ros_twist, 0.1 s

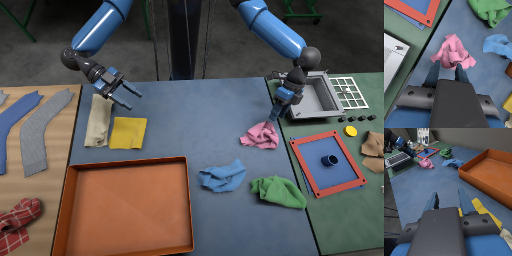R 414 -168 169, 44 82 -38, 88 -47 0, 50. L 422 387 102, 46 -5 -89, 42 -87 27, 40. Base. Camera 738 10 704, -39 5 -92, 0 100 6

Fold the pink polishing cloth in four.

right_twist: {linear: {x: 0.000, y: 0.000, z: 0.000}, angular: {x: 0.00, y: 0.00, z: 0.00}}
right_gripper: {position: 0.050}
left_twist: {linear: {x: -0.007, y: 0.012, z: -0.022}, angular: {x: -0.34, y: -0.12, z: 0.58}}
left_gripper: {position: 0.037}
cmd_vel: {linear: {x: 0.000, y: 0.000}, angular: {z: 0.00}}
